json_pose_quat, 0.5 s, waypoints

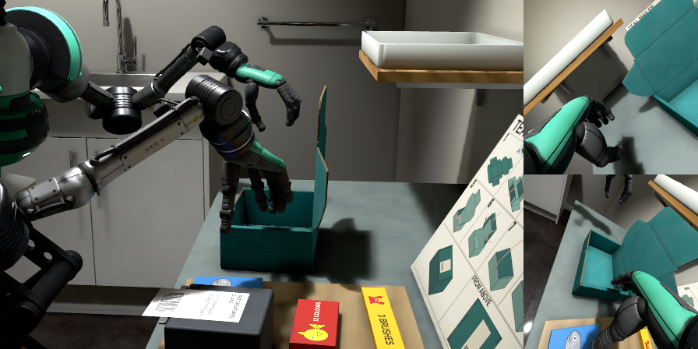R 517 -155 914, 0 0 -100, 48 88 0, 96, tips 15 -12 123, 21 105 124, 3 106 126, -13 107 122, -28 104 102. L 549 250 983, 25 -5 -97, -95 20 -25, 46, tips 15 -16 124, 21 -77 125, 4 -78 125, -13 -78 121, -28 -80 109. Base. Camera 583 -1133 1245, -4 96 -26, 100 5 1
{"right": {"position": [0.517, -0.155, 0.914], "rotation": [0.002, 0.246, 0.969, 0.002], "gripper": 0.096, "thumb": [0.015, -0.012, 0.123], "index": [0.021, 0.105, 0.124], "middle": [0.003, 0.106, 0.126], "ring": [-0.013, 0.107, 0.122], "little": [-0.028, 0.104, 0.102]}, "left": {"position": [0.549, 0.250, 0.983], "rotation": [0.081, -0.625, 0.771, -0.096], "gripper": 0.046, "thumb": [0.015, -0.016, 0.124], "index": [0.021, -0.077, 0.125], "middle": [0.004, -0.078, 0.125], "ring": [-0.013, -0.078, 0.121], "little": [-0.028, -0.080, 0.109]}, "base": [0.000, 0.000, 0.000]}

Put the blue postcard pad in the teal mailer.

{"right": {"position": [0.497, -0.215, 0.907], "rotation": [0.001, 0.521, 0.854, 0.001], "middle": [0.004, 0.106, 0.126], "ring": [-0.013, 0.106, 0.122], "little": [-0.028, 0.104, 0.103]}, "left": {"gripper": 0.047, "middle": [0.004, -0.077, 0.125], "ring": [-0.013, -0.079, 0.121], "little": [-0.027, -0.080, 0.109]}}
